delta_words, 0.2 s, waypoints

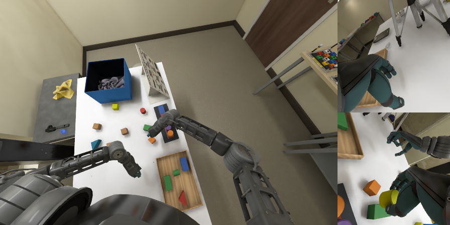R -100 763 164, -27 93 25, -69 -1 -72, 36, tips 15 21 124, 24 72 125, 7 73 125, -10 43 56. L -214 792 -66, 1 100 0, -56 1 83, 60, tips 15 -9 124, 24 -84 126, 6 -84 125, -10 -40 66. Base. Head 17 69. Camera 903, 0 93 36, 100 0 0

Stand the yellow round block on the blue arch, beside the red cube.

R up 4 away 31 cw 9 close 15t502525493i498489498m499487496r500500500 L right 0 open 1t500500500i500500500m500500500r500500500
